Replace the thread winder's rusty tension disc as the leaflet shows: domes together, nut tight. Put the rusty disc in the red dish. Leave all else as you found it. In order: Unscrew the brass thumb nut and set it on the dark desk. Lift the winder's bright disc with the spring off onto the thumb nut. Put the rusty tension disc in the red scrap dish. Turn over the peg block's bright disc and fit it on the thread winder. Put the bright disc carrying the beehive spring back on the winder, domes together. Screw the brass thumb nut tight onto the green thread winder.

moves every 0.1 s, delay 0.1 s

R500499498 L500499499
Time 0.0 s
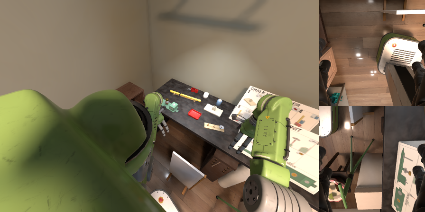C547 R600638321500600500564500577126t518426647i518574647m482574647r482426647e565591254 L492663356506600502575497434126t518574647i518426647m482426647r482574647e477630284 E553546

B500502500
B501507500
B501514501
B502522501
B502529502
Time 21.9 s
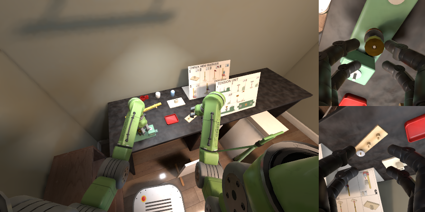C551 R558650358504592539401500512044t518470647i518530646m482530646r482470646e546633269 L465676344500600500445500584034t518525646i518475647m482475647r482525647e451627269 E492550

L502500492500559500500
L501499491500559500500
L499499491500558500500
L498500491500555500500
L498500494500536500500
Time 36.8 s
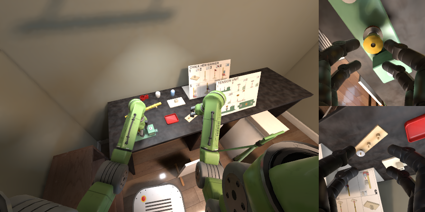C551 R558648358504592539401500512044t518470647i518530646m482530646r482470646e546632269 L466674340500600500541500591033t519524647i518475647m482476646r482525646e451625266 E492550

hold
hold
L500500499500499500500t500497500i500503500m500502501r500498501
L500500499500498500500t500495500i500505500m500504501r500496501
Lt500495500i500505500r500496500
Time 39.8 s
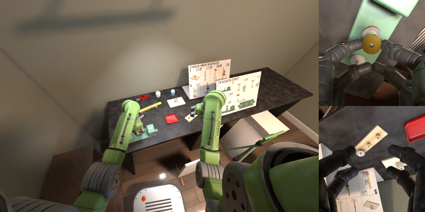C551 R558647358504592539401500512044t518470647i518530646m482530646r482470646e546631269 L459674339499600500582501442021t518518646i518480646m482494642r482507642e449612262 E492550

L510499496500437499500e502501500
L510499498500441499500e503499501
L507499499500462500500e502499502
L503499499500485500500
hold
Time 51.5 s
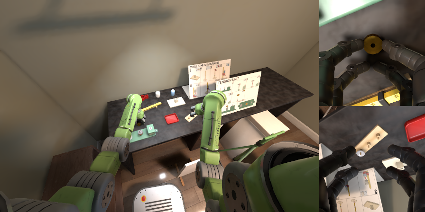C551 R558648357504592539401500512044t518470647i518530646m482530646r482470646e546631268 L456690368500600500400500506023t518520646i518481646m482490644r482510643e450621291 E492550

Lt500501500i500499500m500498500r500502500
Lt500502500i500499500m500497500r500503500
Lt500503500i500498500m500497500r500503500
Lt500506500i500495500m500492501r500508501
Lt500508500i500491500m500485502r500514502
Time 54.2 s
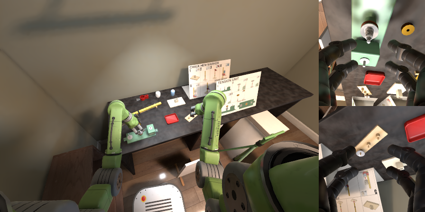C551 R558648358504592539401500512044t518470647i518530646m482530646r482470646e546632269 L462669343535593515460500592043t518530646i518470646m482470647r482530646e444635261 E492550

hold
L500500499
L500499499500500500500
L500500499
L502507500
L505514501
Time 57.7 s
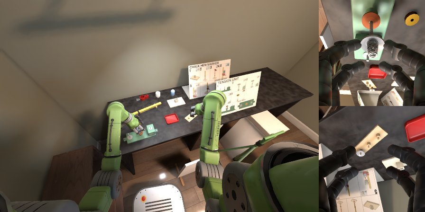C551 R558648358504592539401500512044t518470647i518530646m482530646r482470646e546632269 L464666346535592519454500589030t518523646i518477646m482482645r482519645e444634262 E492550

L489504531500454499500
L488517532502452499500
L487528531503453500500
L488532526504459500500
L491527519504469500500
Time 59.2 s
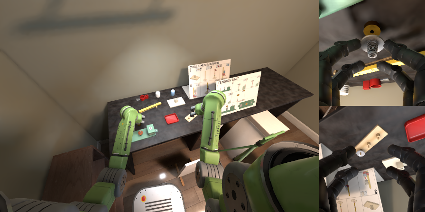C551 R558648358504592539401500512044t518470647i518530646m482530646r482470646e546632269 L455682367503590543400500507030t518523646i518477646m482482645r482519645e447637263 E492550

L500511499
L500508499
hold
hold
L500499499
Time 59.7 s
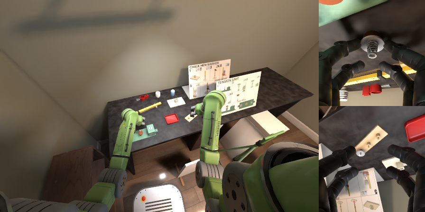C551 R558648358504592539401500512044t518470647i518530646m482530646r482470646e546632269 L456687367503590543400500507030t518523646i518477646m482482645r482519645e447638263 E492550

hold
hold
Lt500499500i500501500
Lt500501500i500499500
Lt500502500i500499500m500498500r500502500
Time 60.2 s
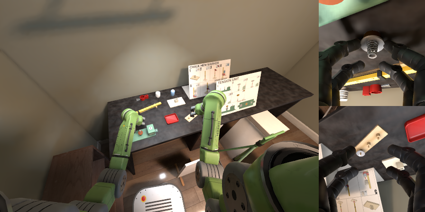C551 R558648358504592539401500512044t518470647i518530646m482530646r482470646e546632269 L456687367503590544400500507030t518524646i518477646m482482645r482519645e447638263 E492550

Lt500502500i500498500m500497500r500503500
Lt500503500i500497500m500496500r500504500
Lt500505500i500495500m500492501r500507501
Lt500503500m500492501r500507501
Lt500502500i500497500r500506501
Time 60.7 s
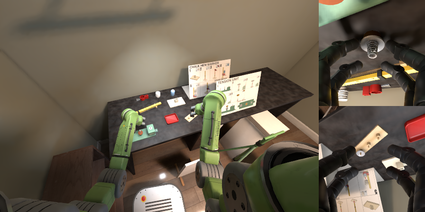C551 R558648358504592539401500512044t518470647i518530646m482530646r482470646e546632269 L456687367503590544400500507040t518529646i518473646m482475646r482525646e447638263 E492550

Lm500496500
Lm500498500
hold
L500498499r500501500
L500495499
L500490498
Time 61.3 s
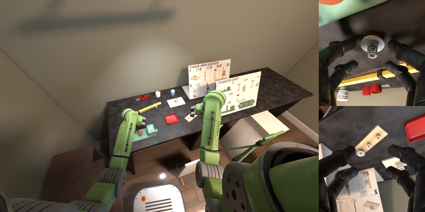C551 R558648358504592539401500512044t518470647i518530646m482530646r482470646e546632269 L456687367503590544400500507043t518530646i518471646m482471646r482529646e448638263 E492550

L499481497
L499473495
L500467491500505500500
L502465486500512500500
L504466480500525500500
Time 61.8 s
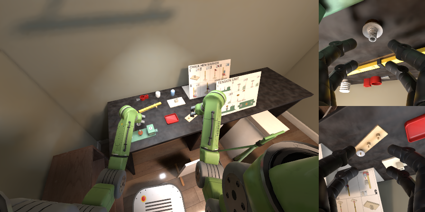C551 R558648358504592539401500512044t518470647i518530646m482530646r482470646e546632269 L456677365504590544400500510043t518530646i518471646m482471646r482530646e447637262 E492550

L506472475499537500500
L507484471499544500500e493500497
Re500497498 L507496470498545501500e494502500
L507508471498543501500
L506513474498540502500
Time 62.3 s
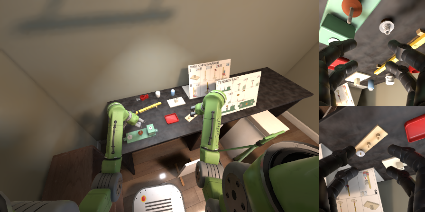C551 R558647358504592539401500512044t518470647i518530646m482530646r482470646e546630269 L460666351529590531429499570043t518530646i518470646m482470646r482530646e444636259 E492550

L505515479498531501500
L503511485498521501500
L502506492499511500500
hold
hold
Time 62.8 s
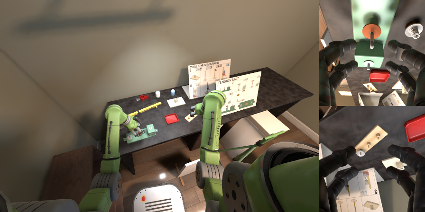C551 R558648358504592539401500512044t518470647i518530646m482530646r482470646e546631268 L462671343537591515463500593043t518530646i518470646m482470646r482530646e443637259 E492550

hold
L503507499
L505515500
L507520501
L506519502
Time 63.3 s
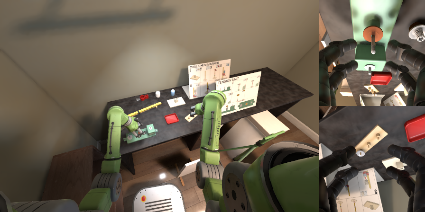C551 R558648358504592539401500512044t518470647i518530646m482530646r482470646e546631268 L464677343537592515463500593043t518530646i518470646m482470646r482530646e444638259 E492550

L504516501
L502512499
L500507498
hold
hold
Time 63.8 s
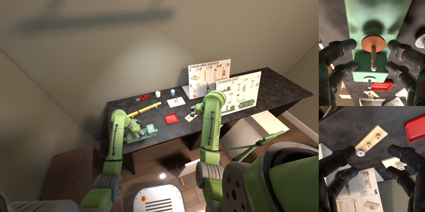C551 R558648358504592539401500512044t518470647i518530646m482530646r482470646e546631268 L465682343537591515463500593043t518530646i518470646m482470646r482530646e444639258 E492550

L500499499500500501500
hold
hold
Lt500497500i500502500m500502500r500498500
Lt500492500i500508500m500508500r500492500
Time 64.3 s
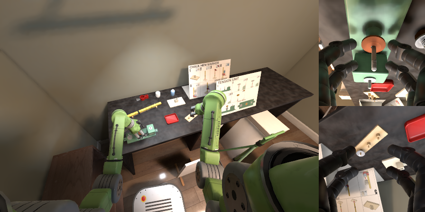C551 R558648358504592539401500512044t518470647i518530646m482530646r482470646e546631268 L465682343537592515463500593042t518529646i518471646m482471646r482530646e444639258 E492550

Lt500491500i500508500r500492500
Lt500497499i500505499m500504499r500495499
Lt500499499m500502499
Lt500496499i500504499m500504499r500496499
L500499499r500497500
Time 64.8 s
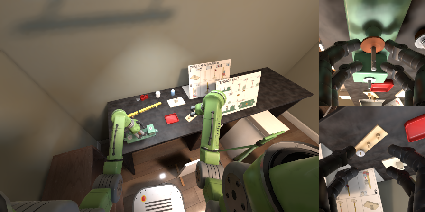C551 R558648358504592539401500512044t518470647i518530646m482530646r482470646e546631268 L465682343537592515463500593031t518524646i518477646m482478645r482522646e444639258 E492550

hold
hold
Li500502500r500499500
hold
Lt500496499m500501500r500499500
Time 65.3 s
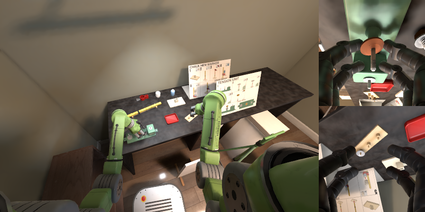C551 R558648358504592539401500512044t518470647i518530646m482530646r482470646e546631268 L465682344537592515463500593025t518523647i518481646m482481645r482519646e444639258 E492550

L500498499i500501500r500499500
L500495498i500501500
L500493498i500501500r500499500
hold
hold
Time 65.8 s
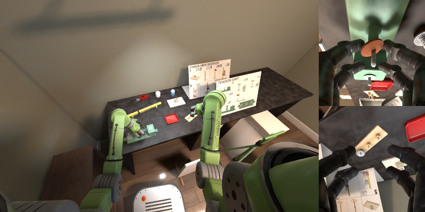C551 R558648358504592539401500512044t518470647i518530646m482530646r482470646e546631268 L465681343537592515463500593023t518522646i518482646m482482645r482518646e444639258 E492550

hold
L500499499
hold
hold
hold
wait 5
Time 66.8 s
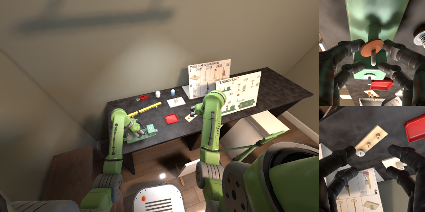C551 R558648358504592539401500512044t518470647i518530646m482530646r482470646e546631268 L465681343537592515463500593023t518522646i518483646m482482645r482518645e444639258 E492550

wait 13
Lt500501500i500496501m500497501r500504501
Lt500505500i500491501m500491501r500509501
Lt500508500i500488501m500489501r500511501
Lm500491501r500509500
Lr500505500
hold
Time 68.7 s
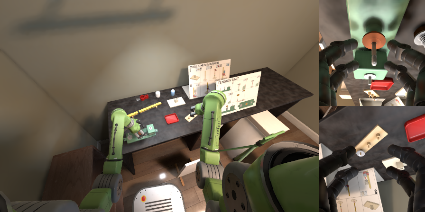C551 R558648358504592539401500512044t518470647i518530646m482530646r482470646e546631268 L465680344537592515463500593042t518530647i518471647m482471647r482529646e444639259 E492550

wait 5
L500500499
L500503500
L499505500
L499504500
hold
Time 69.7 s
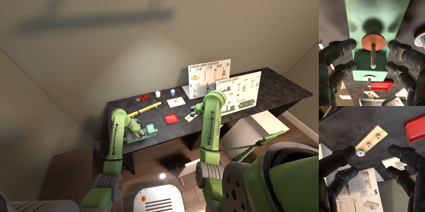C551 R558648358504592539401500512044t518470647i518530646m482530646r482470646e546631268 L465682344537592515463500593043t518530647i518470647m482470647r482530646e444639259 E492550

hold
Lt500499500i500501500m500501500r500499500
Lt500493500i500507500m500507500r500494500
Lt500488500i500512500m500512500r500488500
Lt500497499i500505499m500505499r500495499
Lt500498499i500504499m500504499r500496499
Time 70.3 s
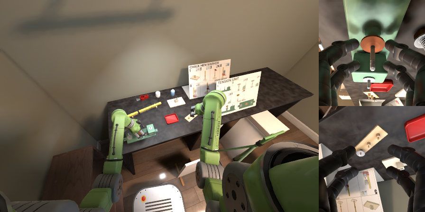C551 R558648358504592539401500512044t518470647i518530646m482530646r482470646e546631268 L465682344537592515463500593030t518523647i518477647m482478647r482522647e444639259 E492550

Lt500496499i500506498m500504499r500496499
hold
Li500505499
L500499499
hold
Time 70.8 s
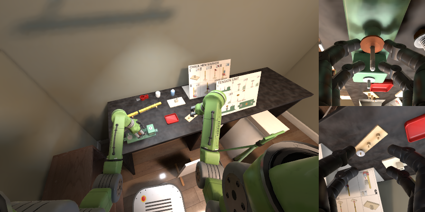C551 R558648358504592539401500512044t518470647i518530646m482530646r482470646e546631268 L465682344537592515463500593029t518523647i518477646m482482646r482518645e444639259 E492550

hold
hold
hold
L500496499
L500492499
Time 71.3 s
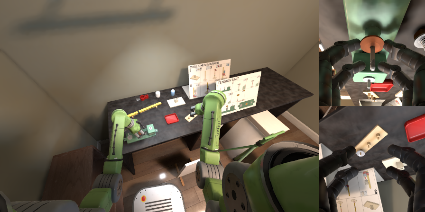C551 R558648358504592539401500512044t518470647i518530646m482530646r482470646e546631268 L465682344537592515463500593029t518523647i518477646m482483646r482518645e444639259 E492550

L500486499
L500481499
L500476499
L500474499
L504475501500498499500
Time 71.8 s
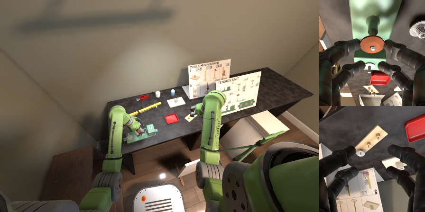C551 R558648358504592539401500512044t518470647i518530646m482530646r482470646e546631268 L465672344537592515463499593029t518523647i518477646m482483646r482518645e444636260 E492550

L510478505500495499500
L522483511499489500500
L535488518499483500500
L546492523500478500500
L550495525501476500500
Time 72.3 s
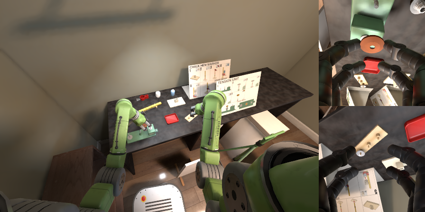C551 R558648358505592539401500512044t518470647i518530646m482530646r482470646e546631268 L478664351533592522443501582029t518523647i518477646m482483646r482517645e449633265 E492550

L551499526502474500500
L550504526503474499500
L550510525504474498500
L549513524505475498500
L546515522506476497500
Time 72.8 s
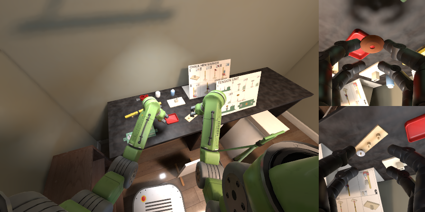C551 R558648358505592539401500512044t518470647i518530646m482530646r482470646e545631268 L504668365520591537413499549029t518523647i518477646m482483646r482517645e462630273 E492550

L542515520506478497500
L534513516505482497500
L524509511504487498500
L513506506503493499500
L504502501502497499500
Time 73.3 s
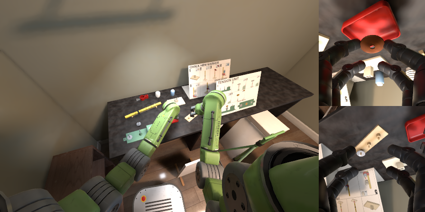C551 R557648358504592539401500512044t518470647i518530646m482530646r482470646e545631268 L519674373511587548403500523029t518523647i518477646m482483646r482517645e472626278 E492550

hold
hold
hold
hold
L500506505
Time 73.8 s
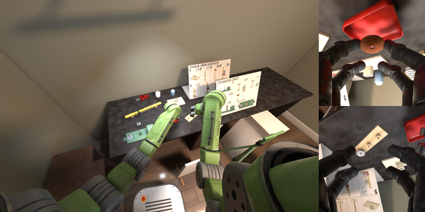C551 R558648358504592539401500512044t518470647i518530646m482530646r482470646e545631268 L519674374511587548402500522029t518523647i518477646m482483646r482517645e472626278 E492550

L501512510
L501517513
L501518512
L500516509
L500513504
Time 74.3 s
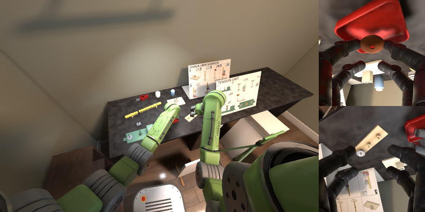C551 R558648358504592539401500512044t518470647i518530646m482530646r482470646e545631268 L520682379511587548402500522029t518523647i518477646m482483646r482517645e474623283 E492550

L500511501
L499510499
L499505499
hold
hold
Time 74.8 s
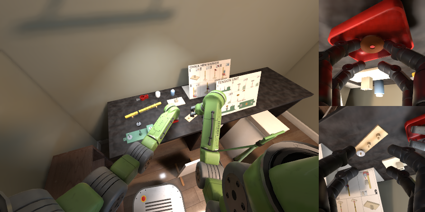C551 R558648358504592539401500512044t518470647i518530646m482530646r482470646e545631268 L520686380511587548402500522029t518523647i518477646m482483646r482517645e474623283 E492550

hold
L500499499
hold
R501500503501501500500 Lt500498499i500502500
R505501512502502501500 Lt500501500i500501500
R511506525504504502500 Li500499500m500499500r500501500
R519513540507506502500 Lt500502500i500498500m500498500r500502500
R522522548507506501500 L499497499t500502500i500497500m500497500r500503500
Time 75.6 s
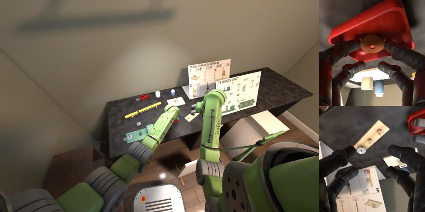C551 R561650365504591542401497516044t518470647i518530646m482530646r482470646e547631274 L520686380511587548402500522031t518524647i518476647m482482646r482518645e474623284 E492550

R523530550506505500500 L499491499t500503500i500497500m500496500r500504500
R521537547504503498500 L499482497t500501500i500499500m500494501r500506501
R519541542502501496500 L498471494m500494501
R515537534501500496500 L497467493501500500500r500504501
R511527523501500497500 L496470493503500498500
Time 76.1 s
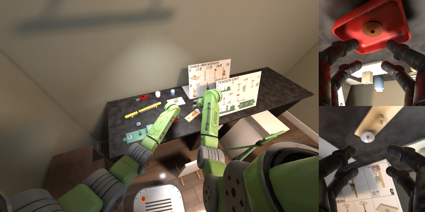C551 R572667389508588546402498521044t518470647i518530646m482530646r482470646e551631288 L519678379511587549402500522036t518526647i518474647m482475646r482524646e473624281 E492550

R506515512501500498500 L489478491506499496500
R502506504 L475485488510497492500m500499500r500501500
R499500500501500499500 L458487483508494492500
L442484479501493495500
L434481478495492498500e473512479
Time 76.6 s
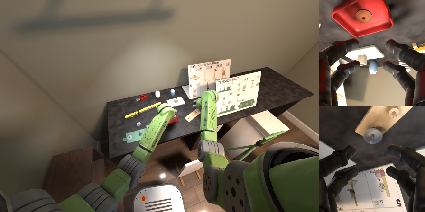C551 R574673395510588547402500521044t518470647i518530646m482530646r482470646e551630291 L508668373516579559402507517036t518526647i518474647m482474647r482526646e461633267 E492550

L432482477493492499500e476507485
L432482477493492501500e479504487
L431481477492493502500
L430481476492493503500
L430481476493494503500
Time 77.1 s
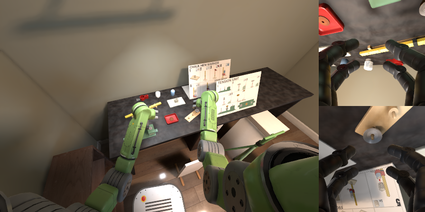C551 R574674395510588547402500521044t518470647i518530646m482530646r482470646e552630291 L473659361510586551400509504036t518526647i518474647m482474647r482526646e450635259 E492550

L431481476493494504500
L432482477493494505500
R500499499 L440484480494495506500
L455488484495496505500
L473493490497497503500
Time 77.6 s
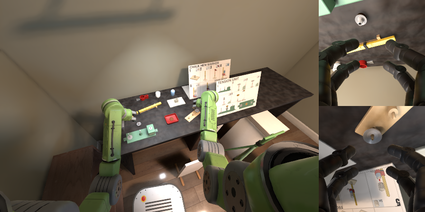C551 R574673395510588547402500521044t518470647i518530646m482530646r482470646e552630291 L441650350499591542400502494036t518526647i518474647m482474647r482526646e444632257 E492550

L488497495
L496499498499499501500
hold
hold
R500507502
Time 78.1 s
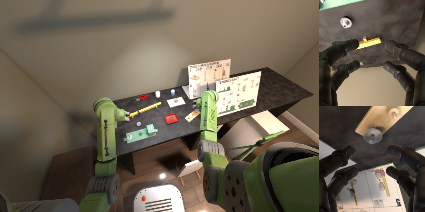C551 R574673395510588547402500521044t518470647i518530646m482530646r482470646e552630291 L436649348497592540400500492036t518526647i518474647m482474647r482526646e443632257 E492550

R500514504
R500519505
R500517506
R500515503
R500512501
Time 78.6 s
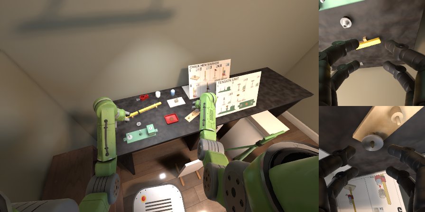C551 R575681398510588546402500521044t518470647i518530646m482530646r482470646e552630293 L436649348497592540400500492036t518526647i518474647m482474647r482526646e443632257 E492550

hold
hold
R499499499
hold
Rt500503500i500497500m500497500r500503500 Lt500502500i500497500m500498500r500503500
Rt500508500i500492500m500492500r500508500 Lt500504500i500496500m500496500r500504500
